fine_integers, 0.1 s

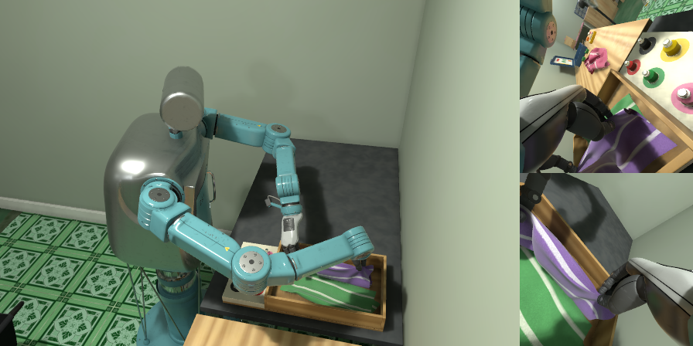R 639 -188 92, 17 -3 -98, 17 98 0, 0, tips 15 43 122, 21 57 125, 4 57 124. L 456 -157 92, 33 -6 -94, 17 99 0, 0, tips 16 -44 122, 21 -59 124, 4 -59 124. Base. Camera 435 -1082 1072, -8 81 -58, 100 7 -4
63864,-18841,9219,2600,29548,-197,0,1533,4255,12250,2072,5708,12457,397,5688,12412,45606,-15650,9202,2417,27869,-420,0,1601,-4418,12167,2140,-5922,12417,402,-5857,12448,0,0,0

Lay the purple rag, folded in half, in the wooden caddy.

63462,-21149,7119,2598,29549,-213,0,1589,4726,12075,2041,5194,12281,396,5700,12402,45208,-17960,7204,2409,27837,-447,0,1617,-4694,12061,2115,-5673,12332,420,-5801,12385,4,-4,-1
